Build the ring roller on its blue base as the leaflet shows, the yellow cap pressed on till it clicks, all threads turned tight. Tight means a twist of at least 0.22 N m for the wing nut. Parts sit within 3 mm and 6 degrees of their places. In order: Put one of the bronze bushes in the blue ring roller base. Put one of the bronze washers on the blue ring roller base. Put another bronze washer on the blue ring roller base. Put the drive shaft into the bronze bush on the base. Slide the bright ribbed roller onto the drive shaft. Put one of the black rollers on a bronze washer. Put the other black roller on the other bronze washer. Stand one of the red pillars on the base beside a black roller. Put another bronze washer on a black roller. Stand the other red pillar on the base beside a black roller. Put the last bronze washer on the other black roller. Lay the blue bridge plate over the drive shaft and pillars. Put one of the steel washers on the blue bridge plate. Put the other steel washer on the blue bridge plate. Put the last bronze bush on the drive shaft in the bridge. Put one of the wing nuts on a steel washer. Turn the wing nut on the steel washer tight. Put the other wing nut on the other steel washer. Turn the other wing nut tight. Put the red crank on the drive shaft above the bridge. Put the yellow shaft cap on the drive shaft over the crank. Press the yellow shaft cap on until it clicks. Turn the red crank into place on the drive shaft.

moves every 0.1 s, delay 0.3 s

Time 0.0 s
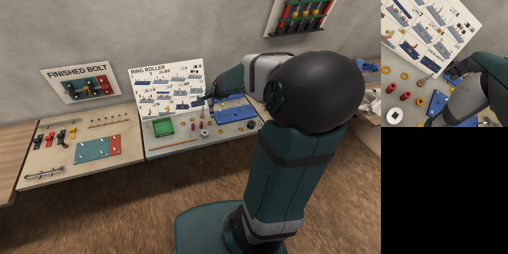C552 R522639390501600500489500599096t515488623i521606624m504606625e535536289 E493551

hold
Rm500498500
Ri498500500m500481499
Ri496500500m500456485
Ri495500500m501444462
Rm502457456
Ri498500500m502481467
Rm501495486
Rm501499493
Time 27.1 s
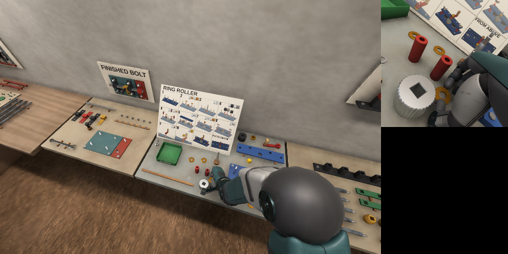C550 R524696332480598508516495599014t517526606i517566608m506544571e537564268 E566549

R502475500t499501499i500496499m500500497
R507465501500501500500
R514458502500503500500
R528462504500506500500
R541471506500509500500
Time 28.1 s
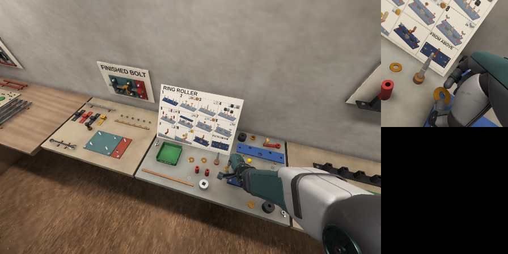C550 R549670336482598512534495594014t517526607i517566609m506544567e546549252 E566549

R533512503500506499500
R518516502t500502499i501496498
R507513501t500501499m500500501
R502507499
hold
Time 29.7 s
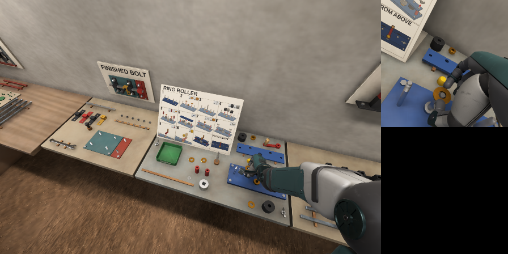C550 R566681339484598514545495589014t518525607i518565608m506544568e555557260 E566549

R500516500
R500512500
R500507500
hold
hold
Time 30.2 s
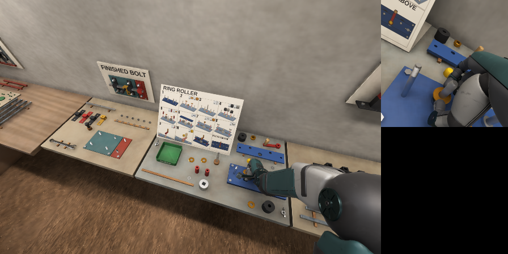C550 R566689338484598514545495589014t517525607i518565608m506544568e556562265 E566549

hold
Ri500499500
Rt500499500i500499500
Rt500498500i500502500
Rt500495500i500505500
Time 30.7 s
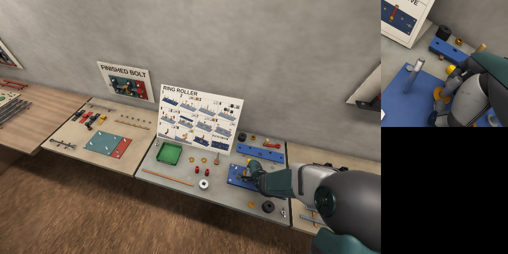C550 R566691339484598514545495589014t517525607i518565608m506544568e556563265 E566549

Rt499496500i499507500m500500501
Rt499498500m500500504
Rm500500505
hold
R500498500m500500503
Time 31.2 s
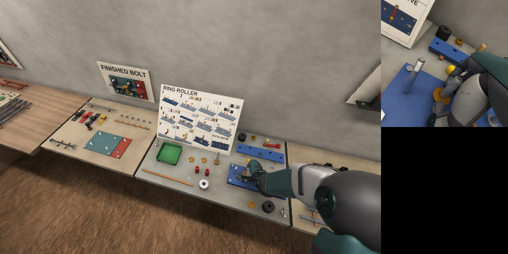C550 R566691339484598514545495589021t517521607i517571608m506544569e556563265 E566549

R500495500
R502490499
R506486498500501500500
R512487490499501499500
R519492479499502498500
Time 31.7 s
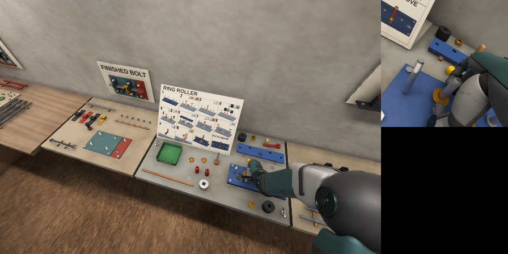C550 R566689339484598514545495589022t517521607i517572608m506544574e556561264 E566549

R516496467499501497500
R504498457498498496500
R493499452498496496500
R487499451498496497500
R487502456498496497500
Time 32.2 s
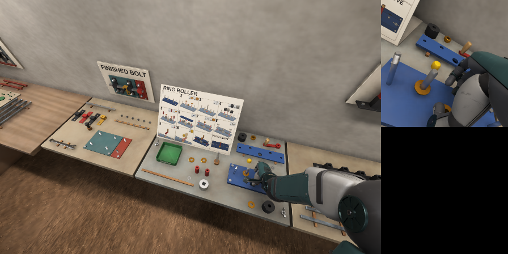C550 R572684325488599512545494589022t517521607i517572608m506544574e558555256 E566549

R488507464498496498500
R492511477
R496512490499499499500
R499510497
hold
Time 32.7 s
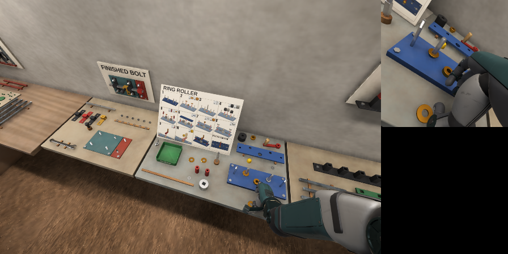C550 R566686306492599509539495592022t517521607i517572608m506544574e557551252 E566549

R500501500500500500500
hold
hold
R499508501
R498516501
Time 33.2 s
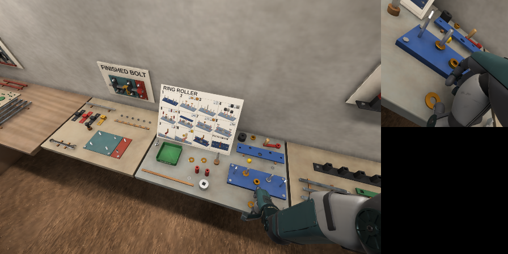C550 R566689304493599509539494592022t517521607i517572608m506544574e557553254 E566549

R499518500
R499514500
R499507500500500500500
hold
R500502500i500500499
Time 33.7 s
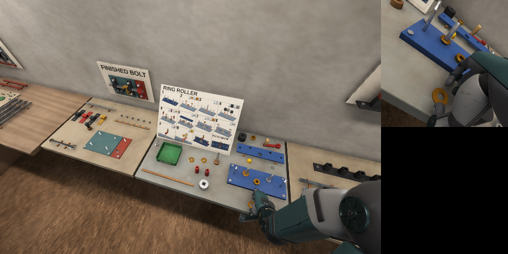C550 R565696304492599509538495592022t517521607i517572608m506544574e558558260 E566549

Rt501505500i501494499
Ri501495500
Ri501495500
Ri500495500
Ri500495500
Rt500498501i500499500
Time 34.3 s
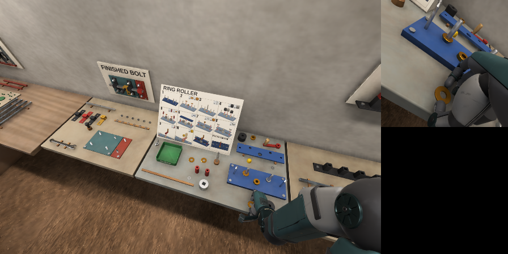C550 R565696304492599509538495592015t517525606i518567608m506544574e559558261 E566549

Rt500500499i500498499m500500499
Rt500502499i500497498m500500497
R500500499
R500496499t500503500i500496499m500500497
R501492500i501495499m500500497
R502486502m500500497
R506480507500501500500
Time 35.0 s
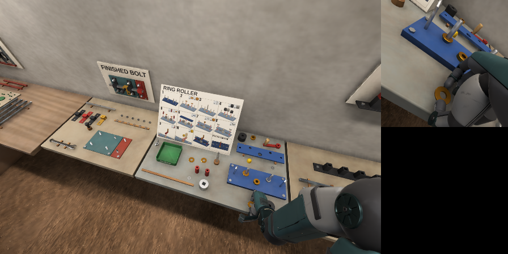C550 R565696304492599509538495592014t517526606i517566608m506544571e558558260 E566549

R516477516500503500500m500500497
R525475525500504500500
R530474531500505500500
R531474532500505500500m500501498
R532474532500504500500
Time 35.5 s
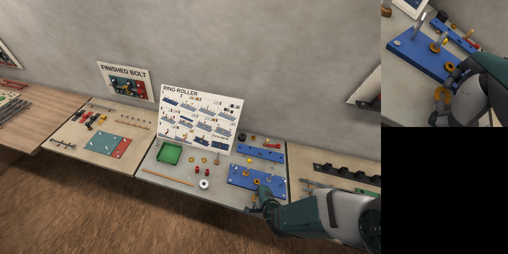C550 R571685311493599509542495591014t517526607i518566609m506544567e558551252 E566549

R532476531500504500500
R528483527500503500500
R522493522501503500500
R513502512
R505508504
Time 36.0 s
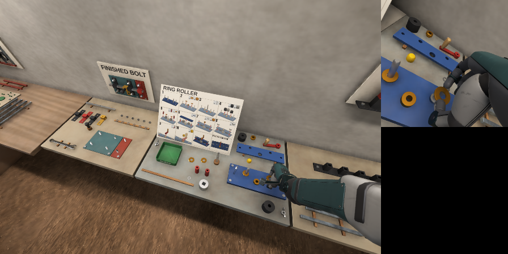C550 R587673327493599509549496587014t517526607i518566609m506545565e561550249 E566549

hold
R500502499
hold
hold
R501503500501502501500
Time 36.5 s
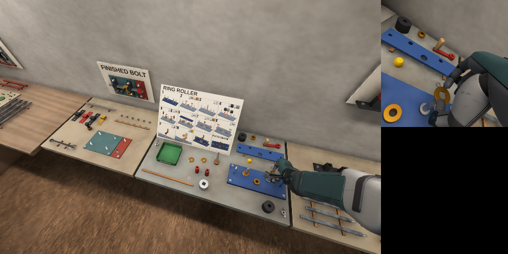C550 R590675330493599510550495586014t517526607i518566609m506545565e563552252 E566549

R502506500502504503500
R501508500
R500510500500501501500
R500512500
R500515500
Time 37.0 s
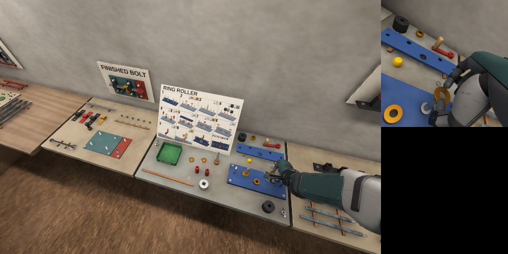C550 R591678330491599512553495584014t517526607i518566609m506545565e564554253 E566549

R500517500
R500517500
R500517500
R501517500
R501512500
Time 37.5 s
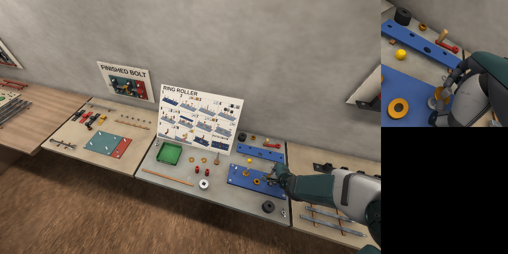C550 R590685330491599512553495584014t517526607i518566609m506545565e566558258 E566549

R500507500
hold
R500501500
hold
hold
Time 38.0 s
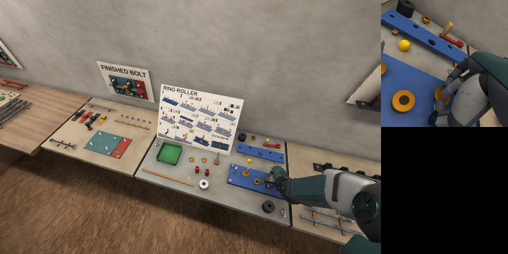C550 R591690330491599512553495584014t517526607i518565609m506545565e567562261 E566549

Rt500501499i500498499
Rt500499500i500499500
Rt500498500i500502500
Rt500495500i500505500
Ri499507500m500499502
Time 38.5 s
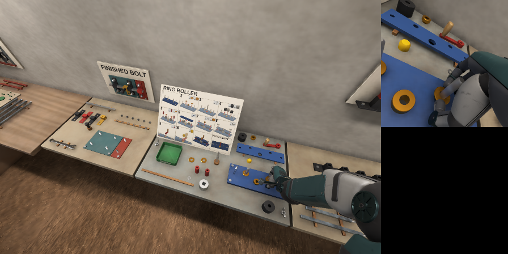C550 R591691330491599512553495584015t517525607i517565609m506545565e567562261 E566549

Ri499505499m500499505
Rt499500499m500499507
Rm500500506
R500498500m500500504
R500495500
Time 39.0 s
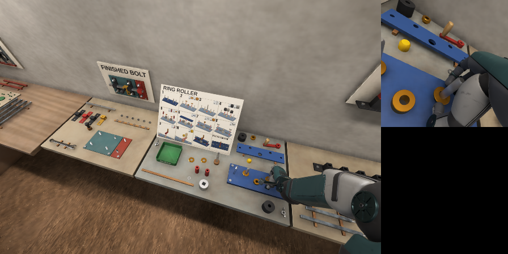C550 R591691330491599512553495584022t517521607i517572608m506543571e567562261 E566549

R500491500m500500502
R500488500m500500501
R500480500
R500470499
R500466499
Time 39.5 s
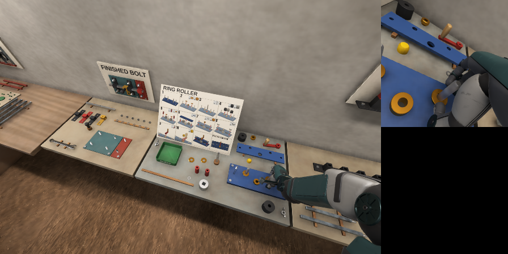C550 R591686330491599512553495584021t516522606i517572608m506543574e567560259 E566549

R500471500
R500481500
R500491500
hold
hold
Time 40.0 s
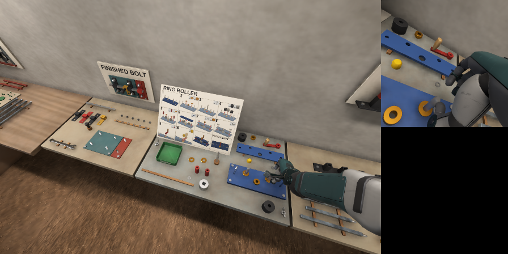C550 R591673330491599512553495584021t516522606i517572608m506543574e563551251 E566549

hold
Rt501500501i500501502
Rt501495509i498508511
Rt502484516i498520516
Rt501473516i499526514
Rt499472508i501521506
hold
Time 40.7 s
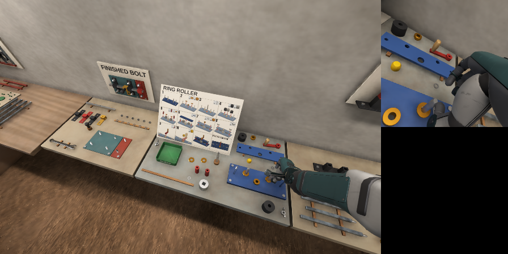C550 R591672330491599512553495584031t517516615i515582619m506543574e563551250 E566549

Rt498491499i501505499
hold
Rt499499500i500503499
hold
R495494502
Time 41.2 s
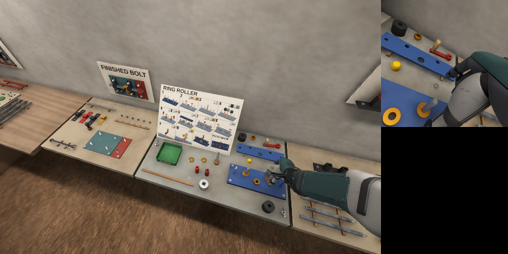C550 R591672330491599512553495584071t516488623i516604624m506543574e563551250 E566549

R488487505500498501500t500503501i500497501
R480485509500496501500t500511501i500489501
R474489511500495501500t500511501i500489501
R472493512500495501500t500513500i500486500
R471494513500495501500t500511500i500487500
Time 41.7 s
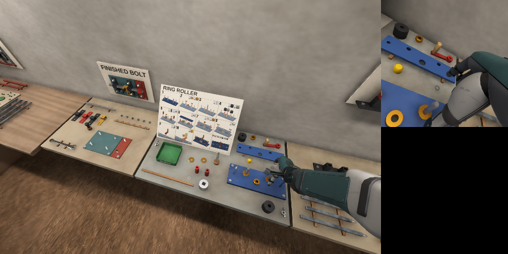C550 R587669332490599511552495585069t515489624i516604624m506543574e560549249 E566549

R471494513500495502500t500512500i500487500
R471494512500496502500t500514500i500487500
R470494512500495502500t500512500i500488500
R470494513500495501500t500510500i500488500
R471494512500495501500t500509500i500490500
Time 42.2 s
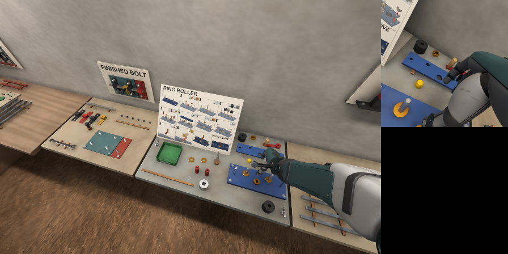C550 R573665338487599510544497590039t515509625i516582625m506543574e555549250 E566549

R471494512500496501500t500509500i500496500
R470494512500496502500t500501500
R470494512500496502500t500502499i500495499m500500499
R471494513500495501500i499500500m500500501
R471495512499495501500t500505499i500497499m500500499
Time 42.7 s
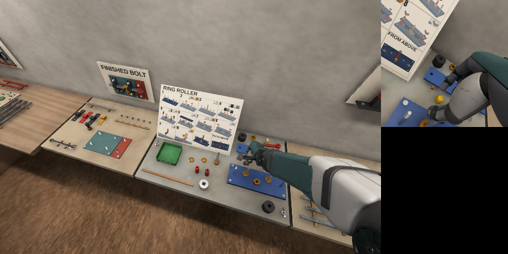C550 R556662345484598509536498593017t515524625i516568625m506543574e549549251 E566549

R470495512499496501500t500506499i500496499m500500497
R470494512500496502500
R472498511500496501500t500499501i500501501m500500501
R475503510500497501500t500499501i500502501
R483508507500498501500t500498501i500503501
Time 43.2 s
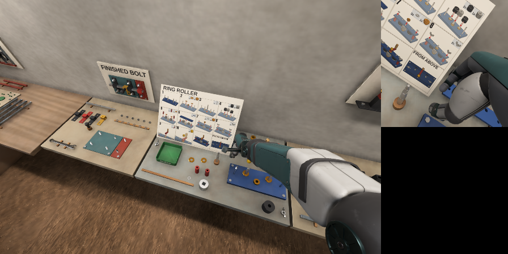C550 R541659352481598506528499596010t515529623i516563624m506543571e544551254 E566549

R492510503
R499507500i499501500
R500503499
hold
R500500500
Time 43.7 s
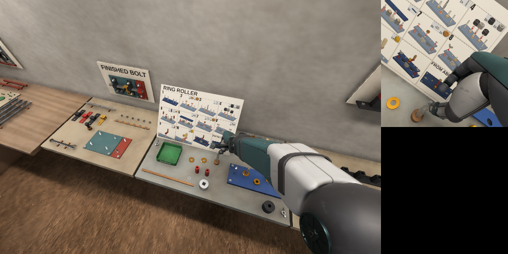C550 R534662355480598505525500597013t515527624i516566625m506543574e542553257 E566549

hold
R499507501
R497517501
R498523501
R499525501
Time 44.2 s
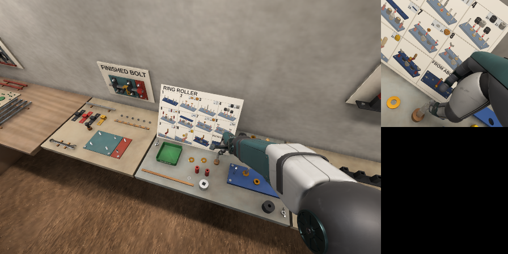C550 R534665355480598505525500597013t515527624i515566625m506543574e542554258 E566549

R500524500
R500522500
R500514500
R500506499
hold
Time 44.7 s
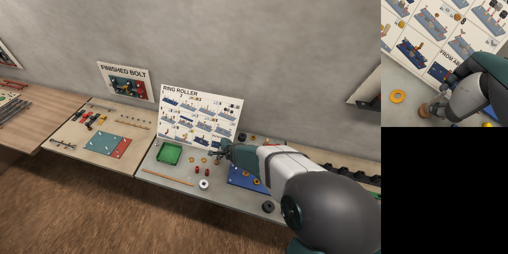C550 R533676356480598505525500597013t515527624i515566625m506543574e541560264 E566549

Rt500504500i500497500
Rt500505500i500496500
Rt500505500i501496500
Rt500504500i501495500
Rt500504500i501496500
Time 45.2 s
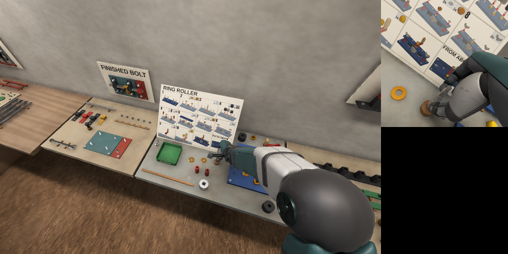C550 R533678356480598505525500597008t515530624i515564625m506543574e541561265 E566549

Rt500504500i500496500
Rt500504500i500496500
Rt500502500i500495500
Rt500503499i500496499
Rt500509497i501492497m500500497
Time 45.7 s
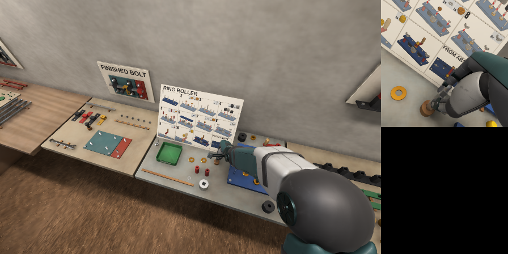C550 R533677356480598505525500597002t516535625i516559626m506543574e541561265 E566549

R500499500t501514495i502489495
R500491500m500500497
R501481499t501513496i502488496m500500497
R504476493i502487496m500500497
R510476485500501500500m500500497
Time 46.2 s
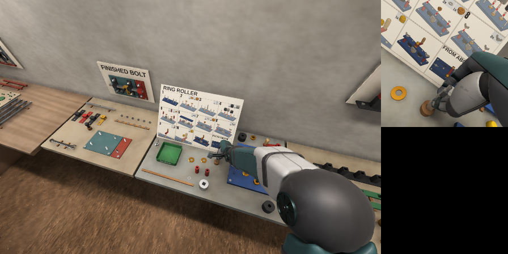C550 R533675356480598505525500597000t515536624i516558625m507544571e541560264 E566549

R518482473500503500500
R525491462500505500500m500500497
R529496457499506500500
R532497457499507500500
R537497462500509500500m500500497
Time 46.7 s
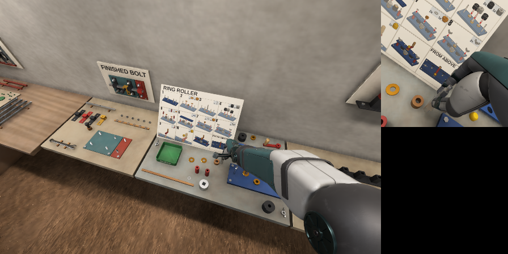C550 R540667345480598507529499596000t515536624i516557625m507544567e544551254 E566549

R542497468500510500500
R548496480499511500500
R552496493499511500500m500501499
R549501501499510500500
R541507504499508499500
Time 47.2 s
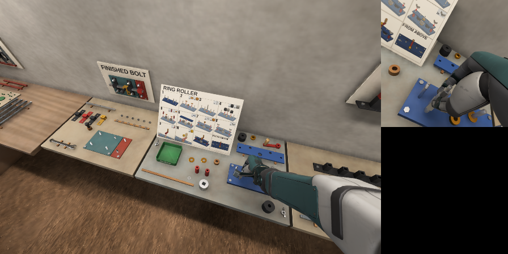C550 R562664327481598510546500589000t515536624i516557625m507544563e550544243 E566549

R526510503500505499500
R512511501
R504507500
hold
hold
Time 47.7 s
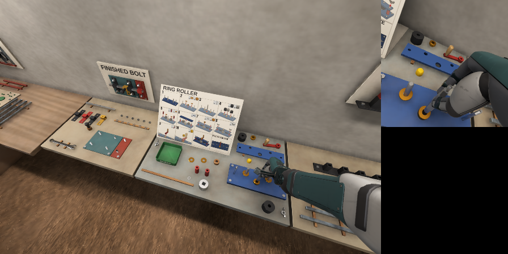C550 R576668328482598511555500584000t515536624i516557625m507545563e557547246 E566549

hold
R499503499501499499500
R498506499502499499500
R499506499
R500505500
R500505500
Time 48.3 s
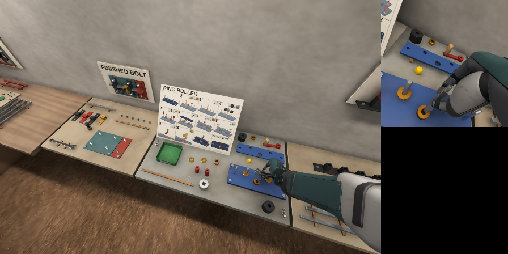C550 R576670328483598512554499584000t515536624i516557625m507545563e557548247 E566549

R500505500
R500503500
hold
hold
R500504499
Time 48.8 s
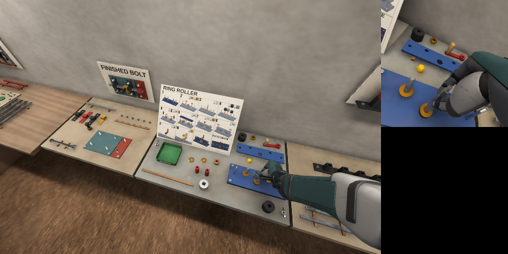C550 R576673328484598513554498584000t515536624i516557625m507545563e558549249 E566549

R500509499
R500510500
R500507500
R500503500
hold
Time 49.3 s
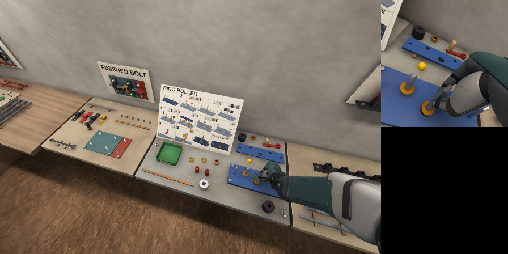C550 R576676328483598513554498584000t515536624i516557625m507545563e558550251 E566549

hold
R500500500t502510497i502491497
Rt501503499i501497499
Rt500499500i500501500
Rt500497500i499503500
Rt500495500i499505500
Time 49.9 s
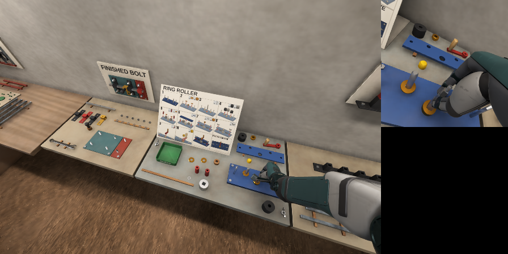C550 R576677328483598513554498584000t515536624i516558626m507545563e558551252 E566549

Rt500492500i499508500m500498503
Ri499506500m500498505
Rt500496500m500499507
Rt500499500
hold
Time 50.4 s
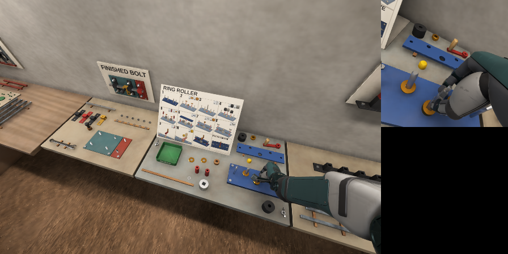C550 R576677328483598513554498584012t515528624i515566626m507543566e558551252 E566549

Rm499500502
R500497499m499500502
R500492499m500500502
R500483500m500500502
R499475500m500500502
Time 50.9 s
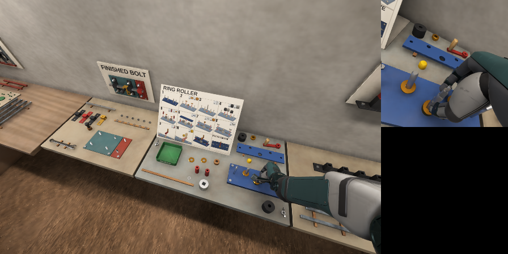C550 R576676328483598513554498584013t515527624i515567626m506543571e558551251 E566549

R492468499502499500500
R482465498504499501500t500495500i500505500m500501502
R469478496505498503500t500486500i500513500
R459495496507498504500t500487500
R454508497508497505500
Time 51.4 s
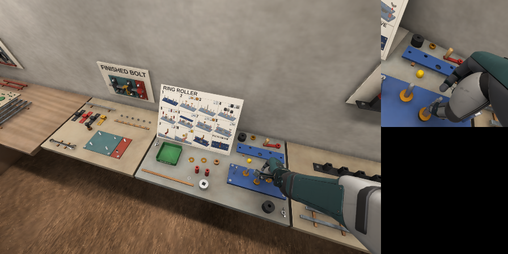C550 R572663327483597516553496585014t515526624i515568626m506543574e554544241 E566549

R453513496508497506500
R453515495507496506500
R453514496507496507500
R453515496507496507500
R454515496508495507500
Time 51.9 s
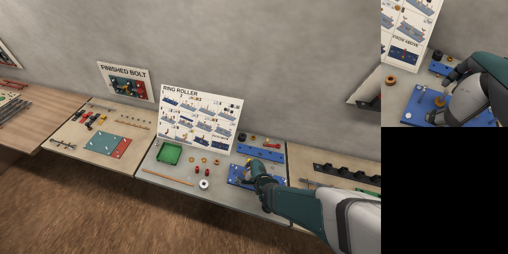C550 R550665326474593527549489586033t515514624i515580626m506544575e547544243 E566549

R454515496507495508500
R455515496506495508500
R460517496505496508500
R468519497504496506500
R481517498503498504500
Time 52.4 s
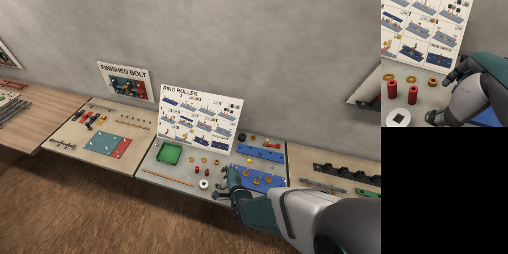C550 R524674324458583536543483589034t515513624i515580626m506544575e539551254 E566549

R493513499
R499507499
hold
hold
R500500500
